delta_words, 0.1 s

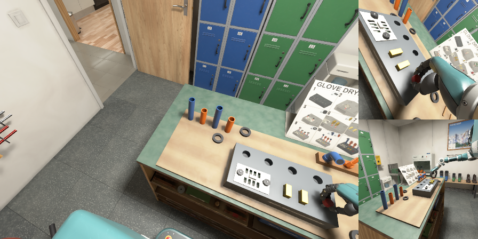R 507 609 118, 0 100 0, -12 0 99, 16, tips 15 31 124, 23 62 125, 5 61 125, -10 43 56, -22 41 51. Base. Camera 733, 0 79 62, 100 0 0

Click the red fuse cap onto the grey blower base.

R down 2 tipright 1 close 15t503528489i497484494m501487494r500500500l501499501 B500500500
